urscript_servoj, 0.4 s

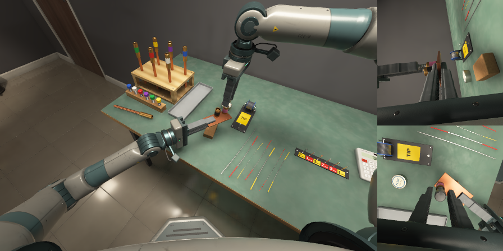R joints 102 40 -95 110 -80 89 -164, 561 -182 187, -1 1 -100, -81 59 2, 34. L joints 29 28 -59 120 -145 18 -84, 519 -120 114, 39 -92 -1, -1 1 -100, 6. Torso joints 641. Camera 131 -5 579, 62 -4 -78, -6 -100 0
servoj([1.7796, 0.6988, -1.6563, 1.9231, -1.3940, 1.5510, -2.8656]) # right
rq_move(188) # right
servoj([0.5138, 0.4921, -1.0344, 2.0927, -2.5346, 0.3090, -1.4579]) # left
rq_move(244) # left
set_torso([0.641])

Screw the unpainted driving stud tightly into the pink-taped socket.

servoj([1.7769, 0.6995, -1.6531, 1.9220, -1.3951, 1.5530, -2.9053]) # right
servoj([0.5112, 0.4920, -1.0350, 2.0900, -2.5357, 0.2950, -1.4610]) # left
rq_move(255) # left
